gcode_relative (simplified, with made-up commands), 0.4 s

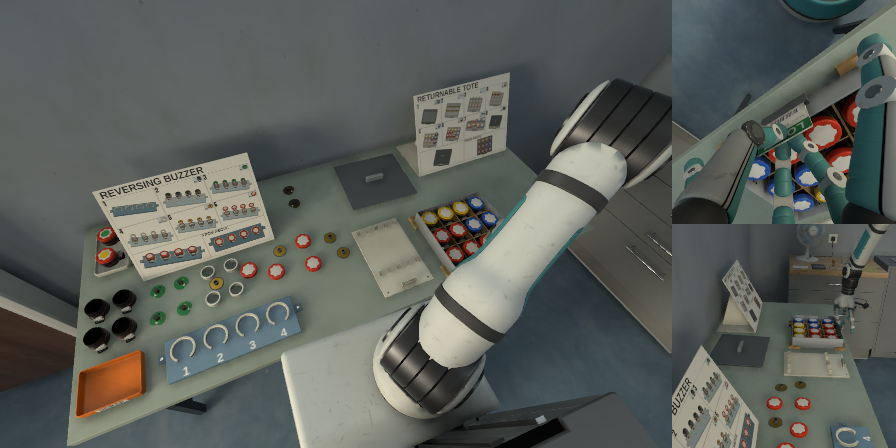R 294 -451 877, 6 -1 -100, 100 5 6, 2, tips 0 -8 146, 102 -33 138, 6 7 147, -6 7 147, -103 -33 138. Base. Camera 9 160 1688, 55 -19 -82, -33 -95 0

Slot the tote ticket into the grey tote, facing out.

G91 G1 X0.5 Y0.4 Z-6.2 A-0.1 B0.9 C0.0 S0.3
